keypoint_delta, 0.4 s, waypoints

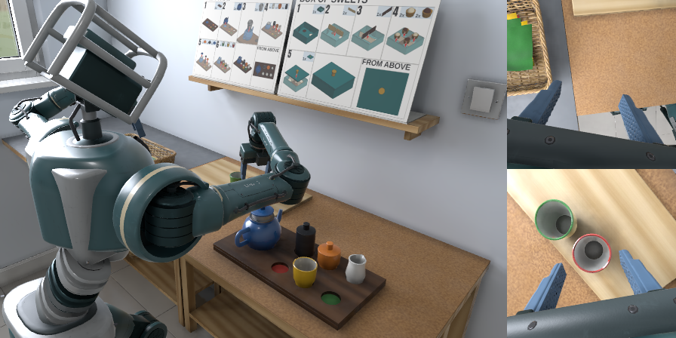R 12 535 1185, -10 95 29, 95 0 30, 72. L -376 407 1255, 24 97 11, 45 -1 -89, 77. Base. Camera 631, 0 40 92, 100 -1 0

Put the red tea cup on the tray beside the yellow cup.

R497542515499499500499499500 L500500500 B500500500
